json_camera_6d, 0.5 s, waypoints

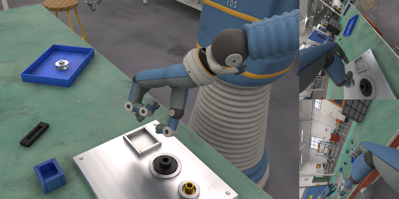R -200 -503 1307, 22 55 -81, -88 47 8, 154, tips 26 -17 196, 37 167 198, 7 168 200, -22 168 194. L -4 74 795, -31 90 32, 75 44 -50, 26, tips 29 -39 176, 30 -111 178, 11 -70 120, -19 -64 107. Camera 628, 1 -81 -59
{"right": {"position": [-0.200, -0.503, 1.307], "rotation": [-0.417, -0.694, -0.588, -0.882, 0.466, 0.075], "gripper": 0.154, "thumb": [0.026, -0.017, 0.196], "index": [0.037, 0.167, 0.198], "middle": [0.007, 0.168, 0.200], "ring": [-0.022, 0.168, 0.194]}, "left": {"position": [-0.004, 0.074, 0.795], "rotation": [0.587, -0.085, 0.805, 0.748, 0.436, -0.500], "gripper": 0.026, "thumb": [0.029, -0.039, 0.176], "index": [0.030, -0.111, 0.178], "middle": [0.011, -0.070, 0.120], "ring": [-0.019, -0.064, 0.107]}}

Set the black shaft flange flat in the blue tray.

{"right": {"position": [-0.199, -0.503, 1.306], "rotation": [-0.416, -0.694, -0.588, -0.882, 0.465, 0.075], "gripper": 0.154, "thumb": [0.026, -0.017, 0.196], "index": [0.037, 0.167, 0.199], "middle": [0.007, 0.168, 0.200], "ring": [-0.022, 0.168, 0.194]}, "left": {"position": [0.036, 0.145, 0.770], "rotation": [0.574, -0.101, 0.812, 0.764, 0.422, -0.488], "gripper": 0.026, "thumb": [0.029, -0.039, 0.176], "index": [0.030, -0.111, 0.178], "middle": [0.011, -0.070, 0.120], "ring": [-0.019, -0.064, 0.107]}}
